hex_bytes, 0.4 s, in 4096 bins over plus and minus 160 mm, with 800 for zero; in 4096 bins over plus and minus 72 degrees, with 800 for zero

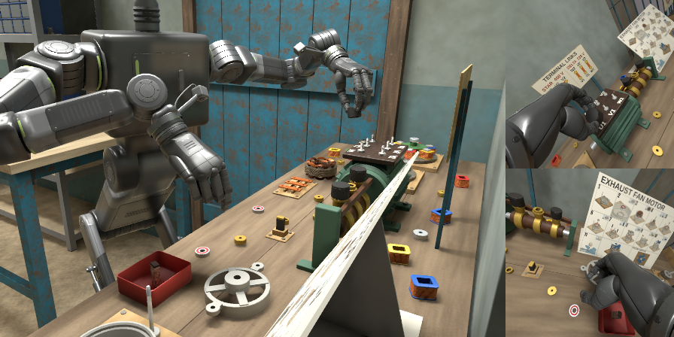R -66 287 669, 19 96 19, 70 0 -72, 15, tips 15 25 124, 15 69 125, 6 43 74, -10 40 66, -21 39 60. L 255 163 980, 11 94 -32, -46 33 82, 25, tips 15 -27 124, 24 -66 125, 7 -67 125, -10 -43 56, -22 -42 51. Camera 414, 0 32 95, 100 -1 0

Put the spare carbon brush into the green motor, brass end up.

CE68A49A88337FB726D748008008008008008008008008008008008008008008007F57FD806800800800E67800800800800800800800800800800800800800800800
